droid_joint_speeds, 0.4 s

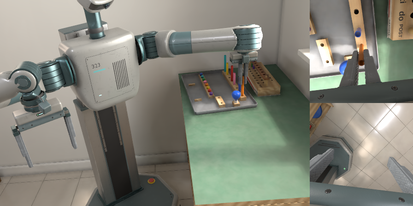R joints 101 69 -77 132 -70 105 -114, 413 -344 288, 0 0 -100, 0 -100 0, 128. L joints 98 26 99 116 89 76 11, 206 687 112, 0 0 -100, 47 88 0, 12. Torso joints 671. Base. Camera 1252 -414 833, -78 42 -48, 52 84 -12

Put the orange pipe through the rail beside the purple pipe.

[0.00, 0.00, 0.00, 0.00, 0.00, 0.00, 0.00, 0.00, 0.17, -0.04, -0.31, -0.01, -0.25, 0.15, 0.05, 1.00, 0.000, 0.000, 0.000, 0.000]
